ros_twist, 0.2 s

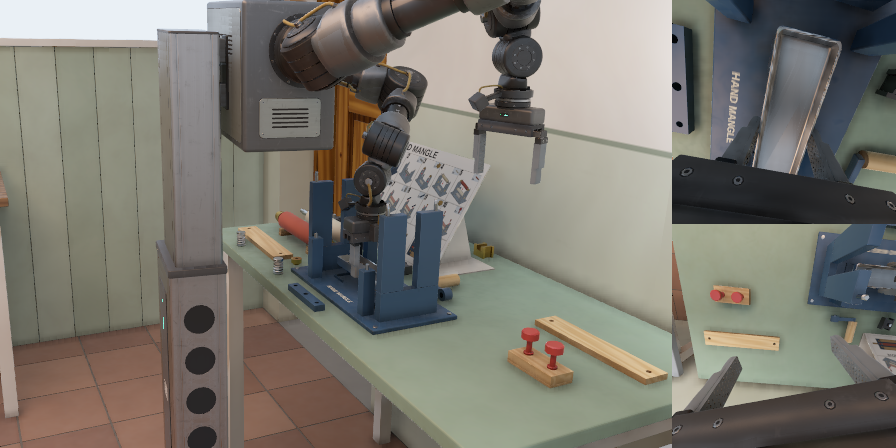R 417 -330 321, 0 0 -100, -43 90 0, 110. L 262 -65 54, 0 1 -100, 99 12 0, 56. Base. Camera -334 -1467 582, 33 90 -27, 94 -34 3

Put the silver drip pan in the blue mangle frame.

right_twist: {linear: {x: 0.000, y: 0.000, z: 0.000}, angular: {x: 0.00, y: 0.00, z: 0.00}}
right_gripper: {position: 0.110}
left_twist: {linear: {x: -0.005, y: -0.015, z: -0.065}, angular: {x: 0.00, y: 0.00, z: 0.00}}
left_gripper: {position: 0.043}
cmd_vel: {linear: {x: 0.000, y: 0.000}, angular: {z: 0.00}}
